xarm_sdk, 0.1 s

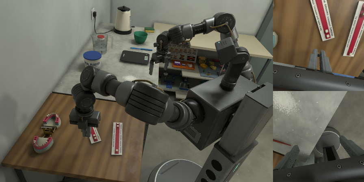R 453 60 121, 0 0 -100, 0 -100 0, 110. L 241 630 90, 0 -1 -100, -65 -76 1, 8. Base. Camera -297 838 774, 61 -51 -61, -58 -81 10
right.set_servo_cartesian([452.6, 59.8, 121.0, -180.0, -0.1, 0.0])
right.set_gripper_position(850)
left.set_servo_cartesian([241.4, 630.3, 90.3, 179.7, -0.4, -40.4])
left.set_gripper_position(64)
base.move(0.0, 0.0, 0.0)

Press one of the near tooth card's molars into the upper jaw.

right.set_servo_cartesian([452.8, 60.3, 120.8, -180.0, 0.0, 0.0])
left.set_servo_cartesian([276.1, 680.6, 89.8, 180.2, -0.1, -43.5])
left.set_gripper_position(45)
